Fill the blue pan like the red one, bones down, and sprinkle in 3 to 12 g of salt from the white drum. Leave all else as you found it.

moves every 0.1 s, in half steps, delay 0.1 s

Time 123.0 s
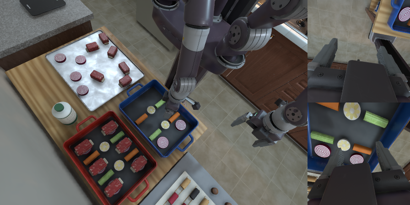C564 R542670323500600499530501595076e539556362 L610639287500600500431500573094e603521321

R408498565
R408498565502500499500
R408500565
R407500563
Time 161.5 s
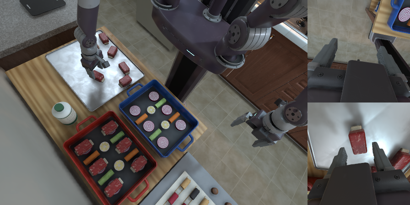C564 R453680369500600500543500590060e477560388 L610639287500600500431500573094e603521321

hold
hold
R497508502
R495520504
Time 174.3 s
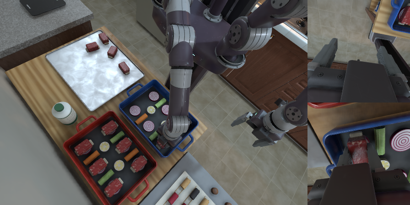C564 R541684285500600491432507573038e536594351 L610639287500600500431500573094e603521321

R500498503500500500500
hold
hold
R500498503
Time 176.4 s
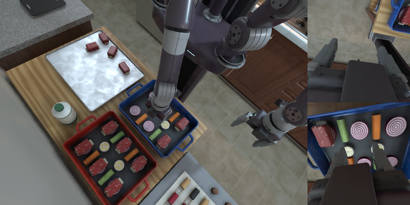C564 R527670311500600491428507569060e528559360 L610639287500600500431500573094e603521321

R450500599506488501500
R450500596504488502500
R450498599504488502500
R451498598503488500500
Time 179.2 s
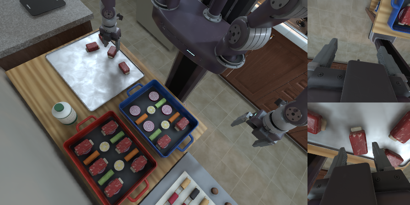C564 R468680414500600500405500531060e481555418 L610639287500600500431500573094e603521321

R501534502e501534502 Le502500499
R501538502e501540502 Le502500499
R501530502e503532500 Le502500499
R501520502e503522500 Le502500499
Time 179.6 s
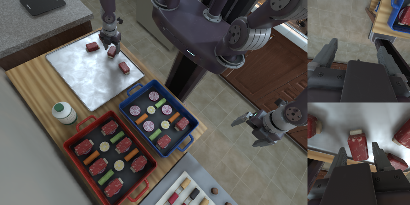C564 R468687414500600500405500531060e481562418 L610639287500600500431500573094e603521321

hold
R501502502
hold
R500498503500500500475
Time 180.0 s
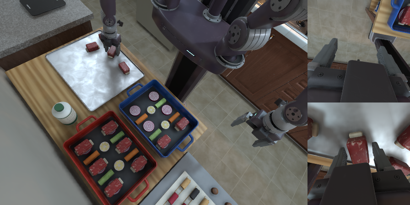C564 R468690414500600500405500531060e481564418 L610639287500600500431500573094e603521321

hold
R500498500
hold
hold
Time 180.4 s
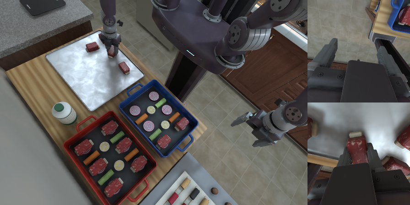C564 R468690414500600500405500531038e481564418 L610639287500600500431500573094e603521321

hold
R501486502
R501468502
R503446498
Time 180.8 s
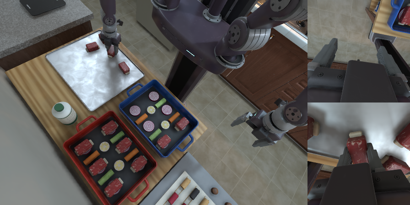C564 R468688414500600500405500531038e481563418 L610639287500600500431500573094e603521321

R510428490
R528428471500502500500
R545442450500504500500
R559464435499508498500
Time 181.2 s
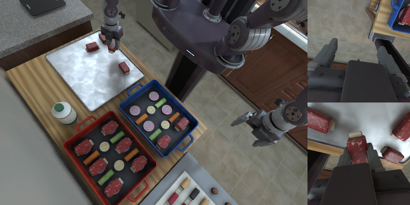C564 R472673409499600500405499532038e489551417 L610639287500600500431500573094e603521321

R565482428500510497500
R572492423500512497500
R571498421499514498500e551498448 Le502500499
R571500421497516500500
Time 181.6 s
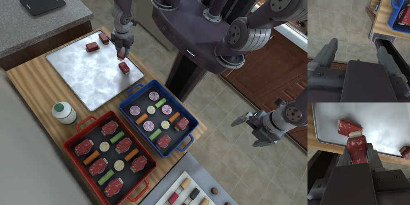C564 R487670393500600501408499540038e499545406 L610639287500600500431500573094e603521321

R572500420497516500500
R572500423499514498500
R572500423499514498500
R571498421499516498500
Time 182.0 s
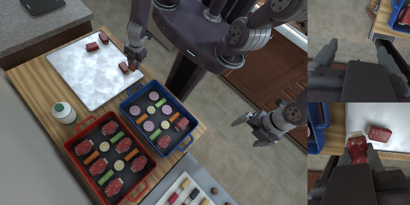C564 R503670376499600501414499550038e511546395 L610639287500600500431500573094e603521321

R572500420499516498500
R572500420498514497500
R572500420498516497500
R569500422499516498500
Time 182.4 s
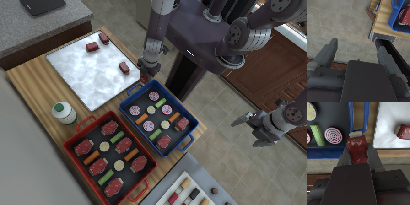C564 R519670358499600501420499560038e522548385 L610639287500600500431500573094e603521321

R571500421497514500500
R569500419497514500500
R569504419499516498500
R567518423498512497500
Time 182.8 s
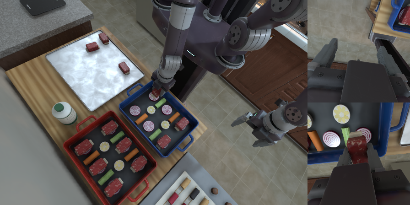C564 R535670341499600501428499569038e532552377 L610639287500600500431500573094e603521321

R562534433498508497500
R546552452499506498500
R528562471
R512550489e509552488 Le503502498
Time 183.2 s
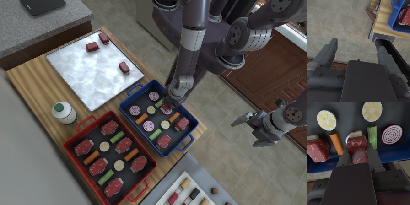C564 R547679328500600501432499573038e540563369 L610639286500600500431500573094e603521321

R503534498
R501518502
R501510502
hold
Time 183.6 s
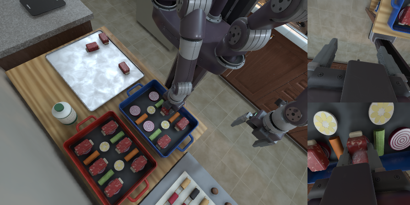C564 R548686327500600501432500573038e541571367 L610639287500600500431500573094e603521321

R500502503
hold
hold
R500498503
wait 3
R498500501500500500509
hold
hold
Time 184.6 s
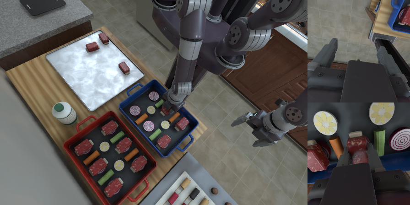C564 R548686327500600500432500573038e541572366 L610639287500600500431500573094e603521321

hold
hold
hold
R501492502
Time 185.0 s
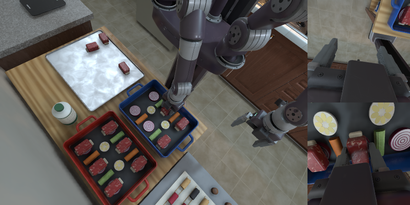C564 R548686327500600501432500573047e541572366 L610639287500600500431500573094e603521321

R501482504
R498466507
R492446509
R479438521
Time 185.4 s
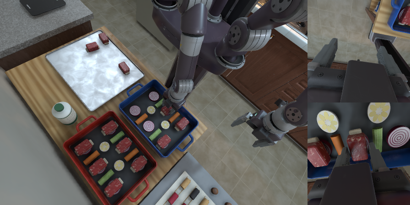C564 R547680328500600500432500573047e541568368 L610639287500600500431500573094e603521321

R456446541
R435464560500502500513
R423480571500504500500
R420492576501504502500
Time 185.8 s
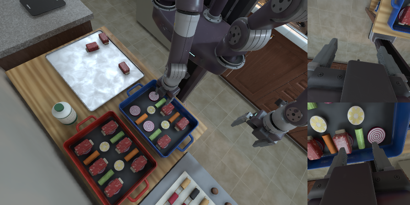C564 R536670337501600499432501574060e535556374 L610639287500600500431500573094e603521321

R420498576501504502500
R417498576501506502500
R417498576501506502500
R415500577501506502500
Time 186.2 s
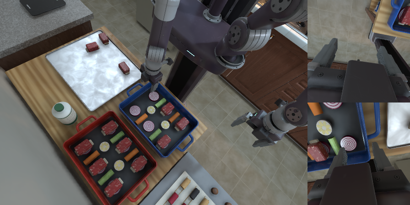C564 R518670352500600499435501576060e524550382 L610639287500600500431500573094e603521320

R418500577503506500500
R420500576503506500500e447494540
R418500577501506502500e448496544
R417500576e448496544
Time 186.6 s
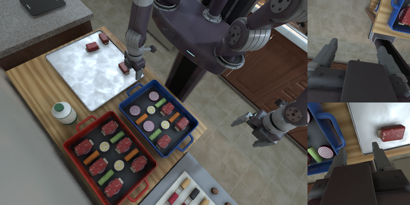C564 R499670368501600500439501579060e512548390 L610639287500600500431500573094e603521321

R417500576501504502500e448498544
R417500576501506502500e450500546
R415500577501506502500e451502548
R417500576502506503500e452504546
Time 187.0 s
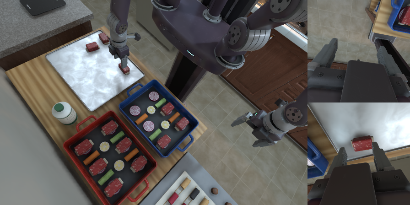C564 R481670384501600499442501581060e500548400 L610639287500600500431500573094e603521321

R417500576502506503500e454506548
R415500577501506502500e456510548 Le500500500
R415500577501506502500
R417502576501506502500
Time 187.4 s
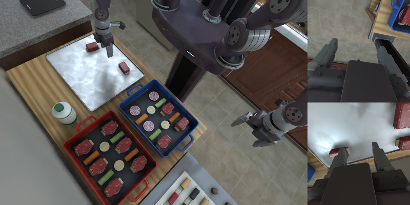C564 R462670399501600499446502584060e489549410 L610639287500600500431500573094e603521321

R415506577
R423516571504504502500
R433532561
R450542546501502502500
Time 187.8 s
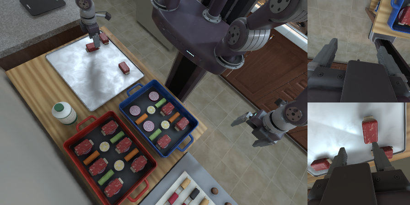C564 R444673414501600499448501586060e479554420 L610639287500600500431500573094e603521321

R472538526
R488528511
R498514504
hold
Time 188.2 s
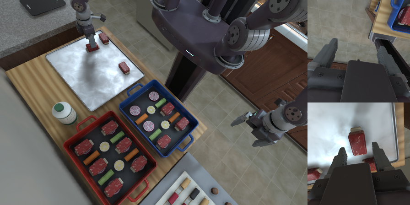C564 R438680419501600500449501586060e473562424 L610639287500600500431500573094e603521321

R501498502
hold
R501502502
R502512499
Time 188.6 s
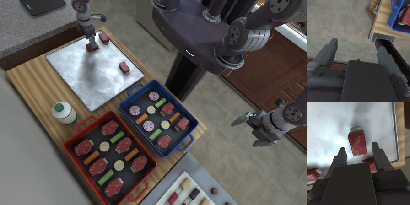C564 R439680419500600500449500586060e473563424 L610639287500600500431500573094e603521321

R500524497
R500534500
R501536502
R501528502
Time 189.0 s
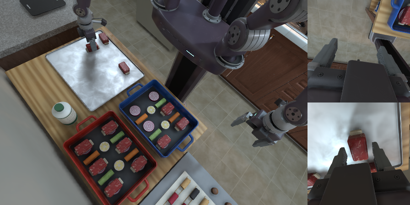C564 R439687419500600500449500586060e471567423 L610639287500600500431500573094e603521321

R501516502
R501506502
hold
R503498500
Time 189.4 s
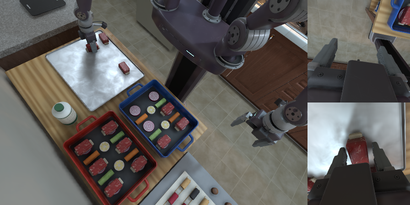C564 R438690419500600500449500586060e470571423 L610639287500600500431500573094e603521321

R503498500500500500475
hold
hold
hold
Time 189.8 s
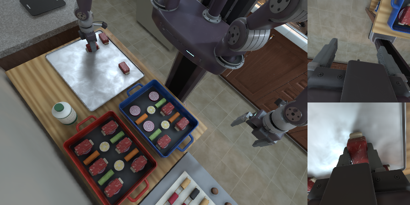C564 R439690419500600500449500586038e470571423 L610639287500600500431500573094e603521321

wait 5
R502498499
hold
hold
R501486502
R501468502
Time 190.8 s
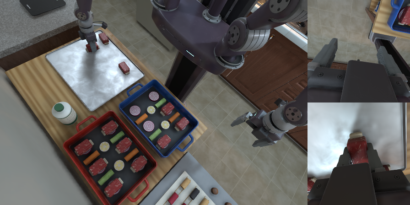C564 R439690418500600500449500586038e470571423 L610639287500600500431500573094e603521321

R503444498
R512426489
R526428468
R540440447
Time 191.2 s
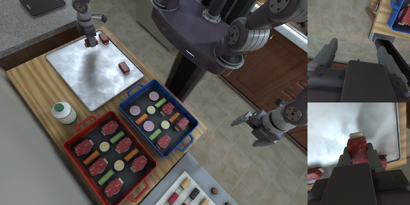C564 R440677416500600500449500586038e474561422 L610639287500600500431500573094e603521321

R551462428500498500500
R561480418500496500500
R563492417499494498500
R563498414499494498500e538496448 Le502500499
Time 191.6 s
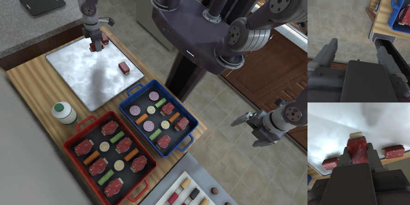C564 R452670400499600500447499585038e482552414 L610639287500600500431500573094e603521321

R563500414499496498500
R564498416499494498500
R563498414499494498500
R561500416499494498500
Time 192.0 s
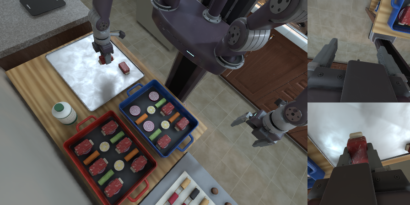C564 R467670381499600501444499583038e491551402 L610639287500600500431500573094e603521321

R563500414497494500500
R562500413497494500500
R563500414
R563500414499496498500
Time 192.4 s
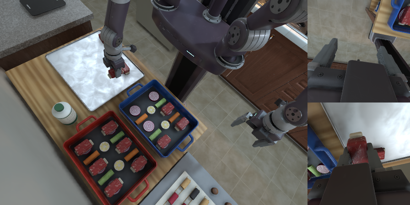C564 R481670362499600501440499580038e500551391 L610639287500600500431500573094e603521321

R563500414499494498500
R563498414497494500500
R561498416497494500500
R562500413499494498500
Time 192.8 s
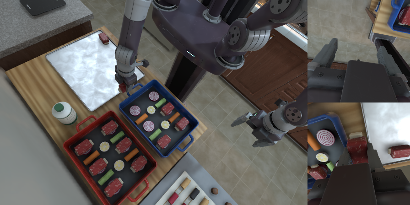C564 R495670344499600501437499578038e509554380 L610639286500600500431500573094e603521321

R563500412499494498500
R562500413497494500500
R562500413
R563504414499496498500
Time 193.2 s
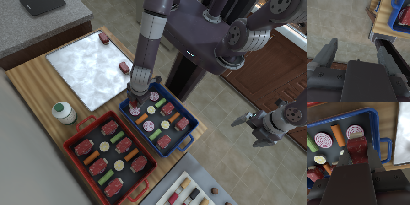C564 R509670325499600501434499575038e517560370 L610639286500600500431500573094e603521321

R561516418499494498500
R555532423
R542552443
R526562468
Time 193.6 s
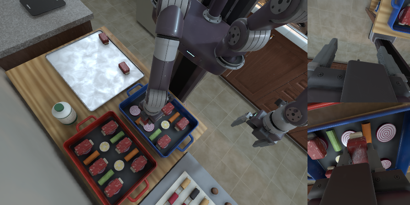C564 R522675307499600501432499573038e525571361 L610639287500600500431500573094e603521321

R512552486
R503534498
R501518502
R501510502
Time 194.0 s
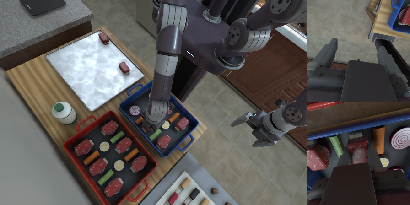C564 R524685304500600501432499573038e527583357 L610639287500600500431500573094e603521321

hold
R500502503
hold
hold
R500498503
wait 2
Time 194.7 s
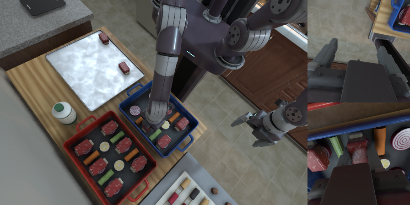C564 R524686304500600500432500573038e527584357 L610639287500600500431500573094e603521321

hold
R500498503500500500509
hold
hold
hold
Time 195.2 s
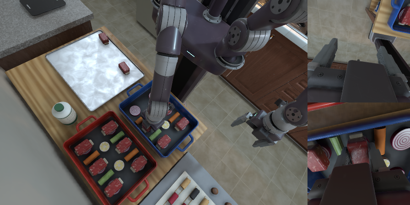C564 R524686304500600501432499573047e527584357 L610639287500600500431500573094e603521321

R500494503
R500484503
R499468506
R497444512
R489436528500496500500
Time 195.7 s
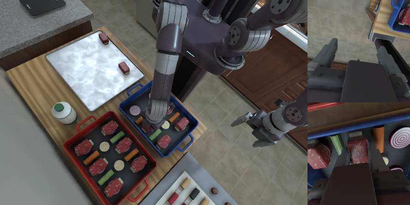C564 R524682304500600500432499573047e527581358 L610639286500600500431500573094e603521321

R478446557500490500500
R471462577500484500513
R468478580500474500500
R471490575502464499500
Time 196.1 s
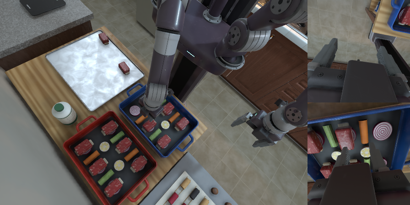C564 R520671315500600499427500568049e524565364 L610639287500600500431500573094e603521321

R473496571503462500500
R474498568503462500500
R474500568502462499500
R472500569502462499500
